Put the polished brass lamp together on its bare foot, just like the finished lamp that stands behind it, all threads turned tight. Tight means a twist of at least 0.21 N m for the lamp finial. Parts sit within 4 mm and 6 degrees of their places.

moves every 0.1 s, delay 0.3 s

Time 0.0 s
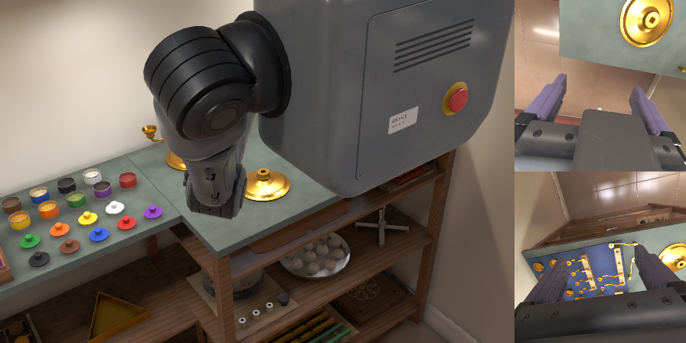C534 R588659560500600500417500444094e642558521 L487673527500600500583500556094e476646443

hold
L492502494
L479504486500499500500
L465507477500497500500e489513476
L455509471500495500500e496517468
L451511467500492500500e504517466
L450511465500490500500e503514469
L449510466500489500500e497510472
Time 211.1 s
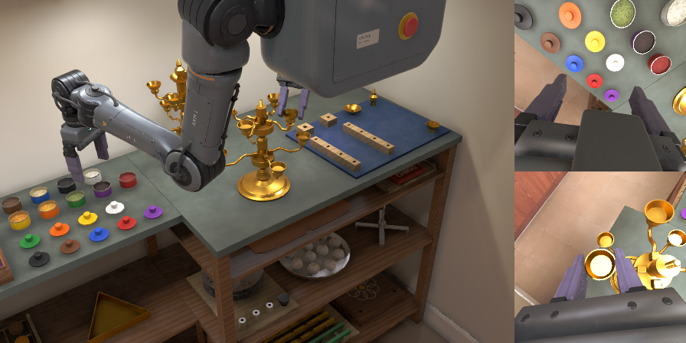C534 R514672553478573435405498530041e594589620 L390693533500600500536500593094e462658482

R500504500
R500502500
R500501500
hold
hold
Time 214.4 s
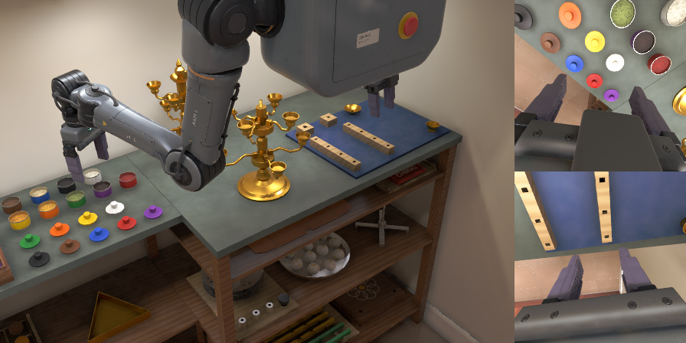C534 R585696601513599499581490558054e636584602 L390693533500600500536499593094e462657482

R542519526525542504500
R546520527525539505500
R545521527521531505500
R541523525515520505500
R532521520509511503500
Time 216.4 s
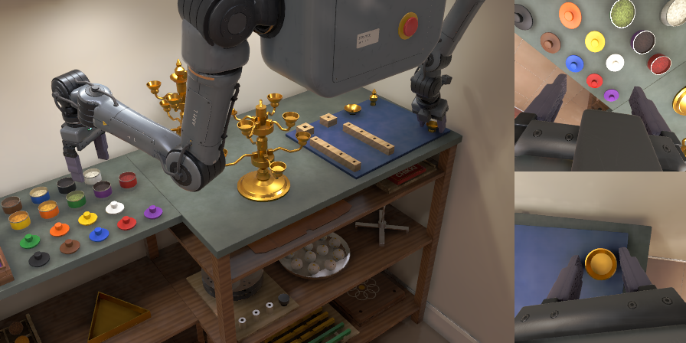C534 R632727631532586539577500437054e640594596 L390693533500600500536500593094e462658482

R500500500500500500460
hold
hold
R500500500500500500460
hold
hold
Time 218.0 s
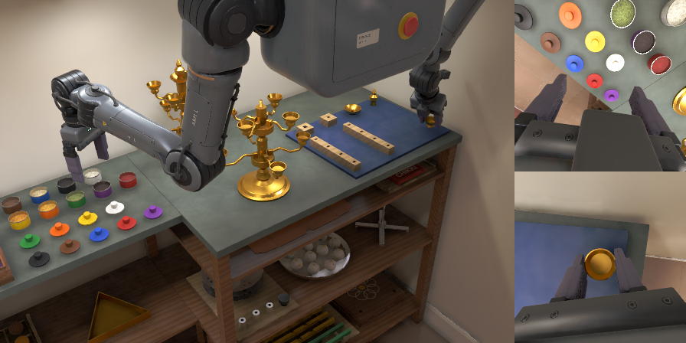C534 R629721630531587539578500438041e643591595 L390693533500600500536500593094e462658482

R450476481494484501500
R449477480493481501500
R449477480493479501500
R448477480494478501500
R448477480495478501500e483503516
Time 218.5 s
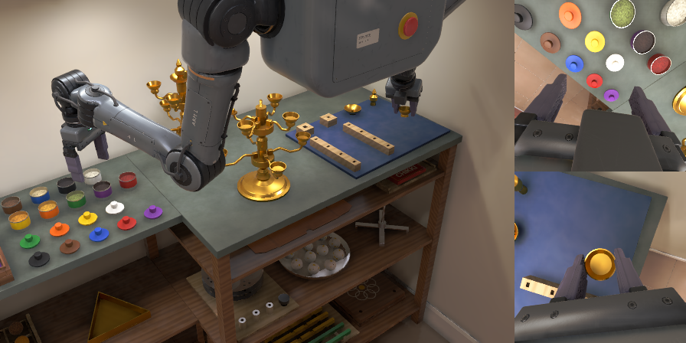C534 R603706620522590537590496456041e644588594 L390693533500600500536500593094e462658482

R448478480495478501500e478503520
R449477481496478501500
R449477480497478502500
R448477479498478502500
R448477479498477502500
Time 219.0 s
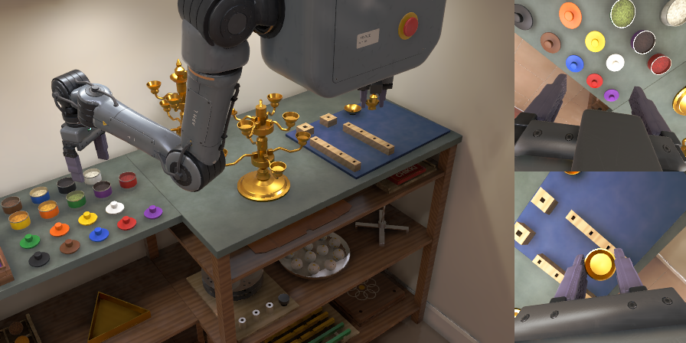C534 R574693609505594533600496498041e636589601 L390693533500600500536500593094e462658482

R448476481499477502500e460500522
R449477480499478503500e455494520
R448477479500478503500e450487521
R448476479501478503500e446479519
R448475480502478503500e447479514
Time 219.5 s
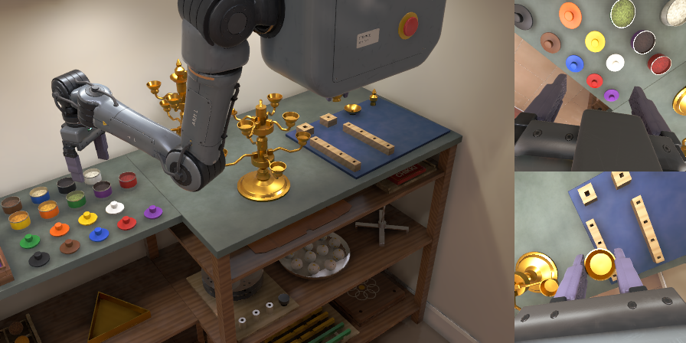C534 R546680598487595529592500540041e617591612 L390693533500600500536500593094e462657482

R449476480502478504500e455485507
R448477479503478504500e457489505
R448478479504479504500e457490502
R448480479504481504500e457491498 Le500500500
R449484480503484504500e458494496
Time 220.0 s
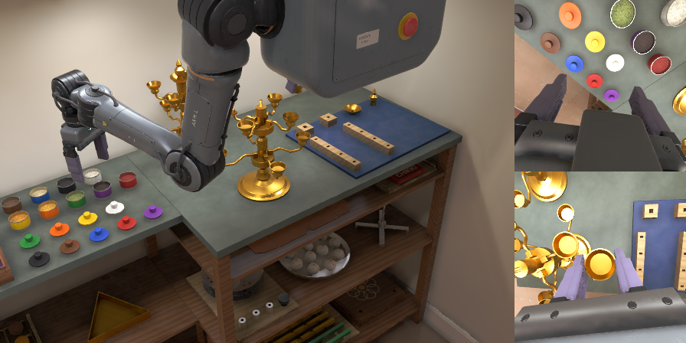C534 R517667586471593523567503574041e589582621 L390693533500600500536500593094e462658482

R455492481502489503500
R460499484502493502500
R469511487501495501500
R478519491501497501500
R488522495
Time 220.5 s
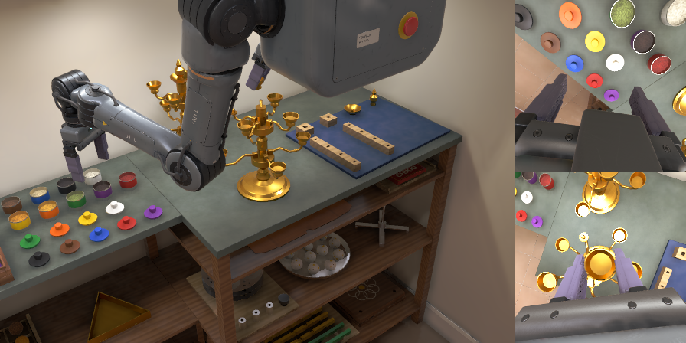C534 R490659576459590518542501591041e565578619 L390693533500600500536500593094e462657482

R495520497
R499512500
hold
hold
hold
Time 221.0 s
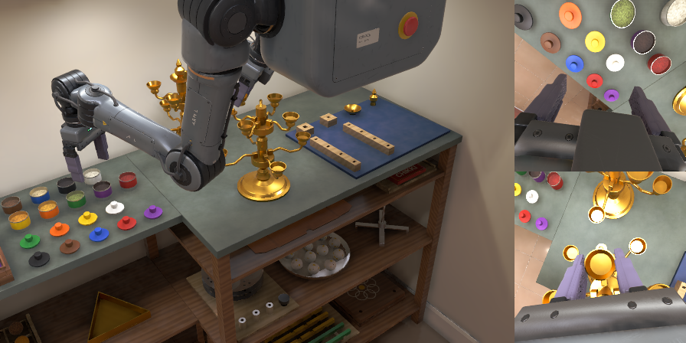C534 R481669572458589518539500592041e555586616 L390693533500600500536500593094e462657482

hold
R498500500
R496501501
R495502502
R496502502499500501500
R496501502
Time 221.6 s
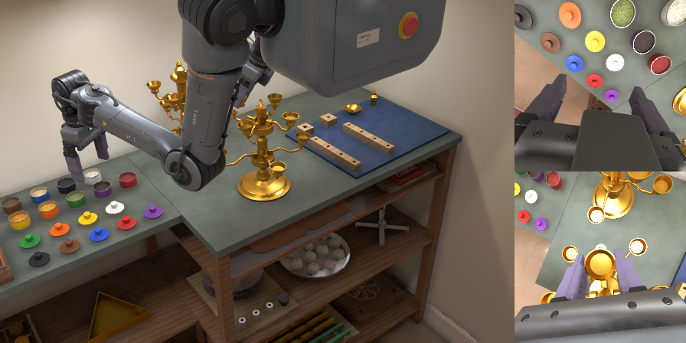C534 R481669572458589518539500592041e555587616 L390693533500600500536500593094e462657482

R496501503500500501500
R495501502
R496502502
R496502502
R496502502
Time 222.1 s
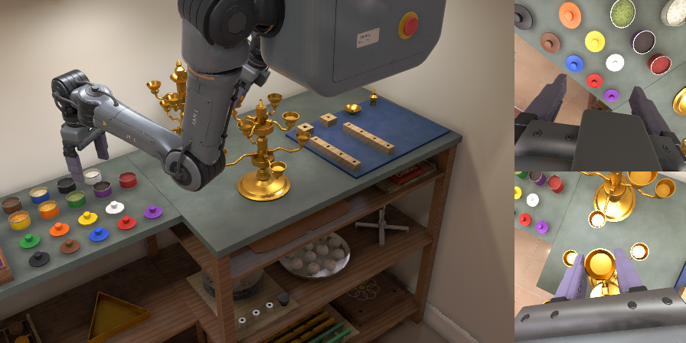C534 R478670574457588517539501592041e556588616 L390693533500600500536500593094e462657482

R496502501500500501500
R497503501
R499503501
R500503501
R500503500
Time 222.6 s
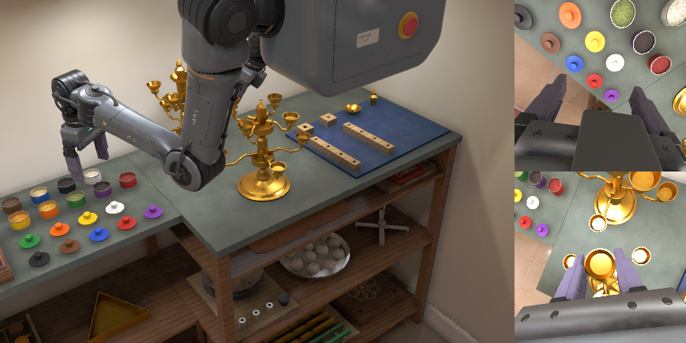C534 R476671574456588517539502592041e555589616 L390693533500600500536500593094e462657482

R500503500
R500503499
R500504499
R500504500
R500504500
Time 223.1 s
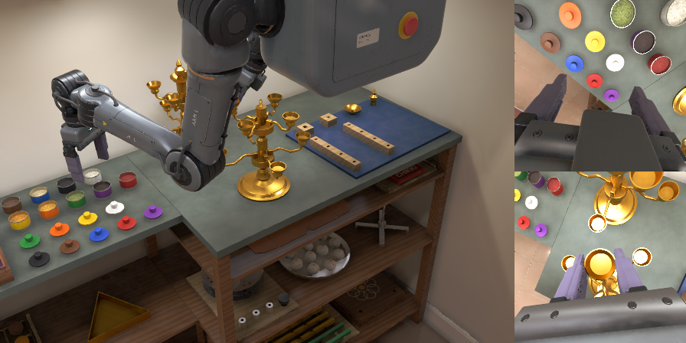C534 R476673575456588517539502592041e555590616 L390693533500600500536500593094e462657482

hold
hold
R500500500
hold
R500500500500500500513
hold
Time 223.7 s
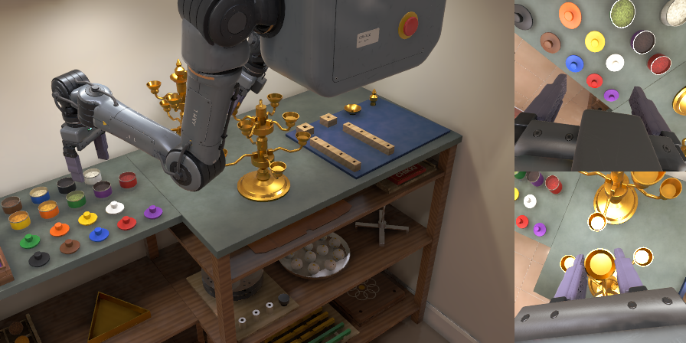C534 R476675574456588517539502592041e556591615 L390693533500600500536500593094e462657482

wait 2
R501498500
R506489498
R511477496e501483503
R512467495499501499500e499475504
R512463497499501499518e501473504
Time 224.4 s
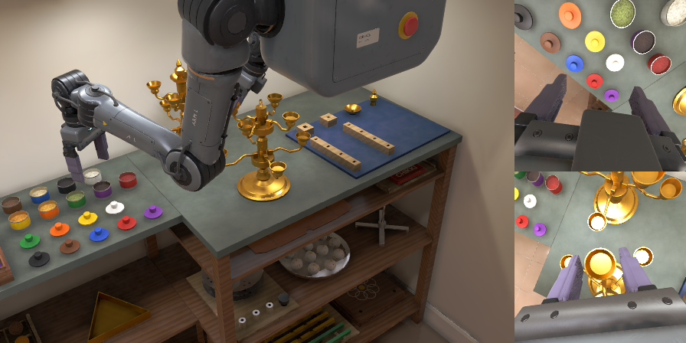C534 R476675574456588517539502592054e556591615 L390693533500600500536500593094e462657482

R512471504499502499500
R515484513498503499500
R524498524496506499500
R534509534494509498500
R540516540493513497500
